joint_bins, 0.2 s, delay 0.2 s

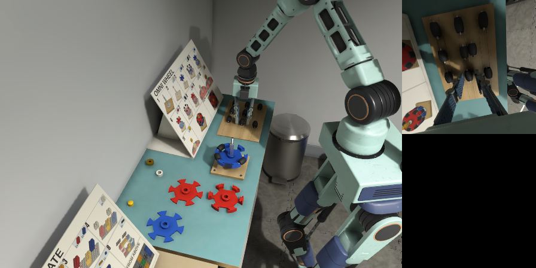R joints 70 47 15 106 -22 30 -114, 281 -407 36, 0 0 -100, -96 30 0, 31. Torso joints 409. Base. Camera 603 796 996, -10 -76 -65, -99 12 0

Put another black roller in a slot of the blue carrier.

128 128 128 128 128 128 128 0 128 128 128 128
